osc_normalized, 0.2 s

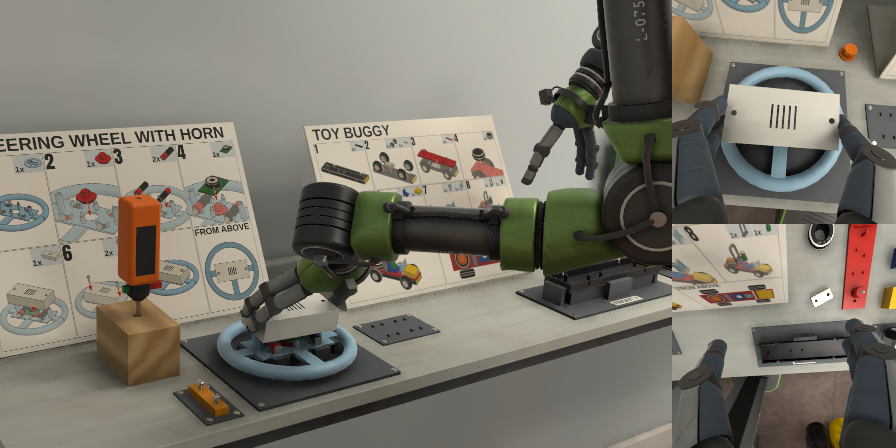R 618 -140 193, 14 5 -99, 30 -95 0, 126, tips 0 -75 146, 12 74 147, -12 74 147. L 377 395 70, 62 23 -75, 30 -95 -4, 111, tips 0 64 146, 12 -65 147, -12 -65 147. Base. Camera -691 721 524, 90 -32 -28, -31 -95 7

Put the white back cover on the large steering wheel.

[0.000, 0.000, 0.000, 0.000, 0.000, 0.000, -1.00, 0.000, 0.000, 0.000, 0.000, 0.000, 0.000, 0.000, 0.000, 0.000, 0.001, -0.001, -0.029, -0.019, -0.008, 0.010, -0.53, 0.000, 0.000, 0.000, 0.000, 0.000, 0.000, 0.000, 0.000, 0.000, 0.000, 0.000, 0.000]
